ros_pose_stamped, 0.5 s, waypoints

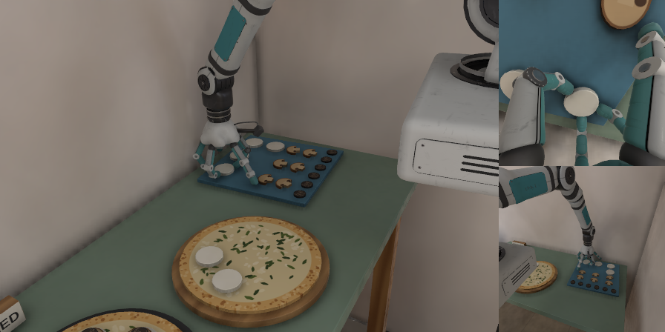R 649 -183 14, 0 0 -100, 60 80 0, 49, tips 0 -33 134, 108 -35 133, 19 26 133, -19 26 133, -111 -36 131. Base. Camera 107 694 574, 41 -78 -47, -89 -44 -5
pose: {position: {x: 0.6494, y: -0.1832, z: 0.0138}, orientation: {x: -0.316, y: -0.949, z: 0.000, w: 0.002}}
gripper: {position: 0.0489}
thumb: {thumb_x: 0.0000, thumb_y: -0.0334, thumb_z: 0.1339}
index: {index_x: 0.1084, index_y: -0.0355, index_z: 0.1328}
middle: {middle_x: 0.0188, middle_y: 0.0259, middle_z: 0.1332}
ring: {ring_x: -0.0191, ring_y: 0.0256, ring_z: 0.1331}
little: {little_x: -0.1106, little_y: -0.0360, little_z: 0.1313}
base: {forward: 0.0000, left: 0.0000, turn_left: 0.000}

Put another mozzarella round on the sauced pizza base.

pose: {position: {x: 0.6494, y: -0.1835, z: 0.0353}, orientation: {x: -0.316, y: -0.949, z: 0.000, w: 0.001}}
gripper: {position: 0.0452}
thumb: {thumb_x: 0.0000, thumb_y: -0.0316, thumb_z: 0.1332}
index: {index_x: 0.1054, index_y: -0.0347, index_z: 0.1358}
middle: {middle_x: 0.0174, middle_y: 0.0244, middle_z: 0.1323}
ring: {ring_x: -0.0179, ring_y: 0.0250, ring_z: 0.1324}
little: {little_x: -0.1089, little_y: -0.0357, little_z: 0.1329}
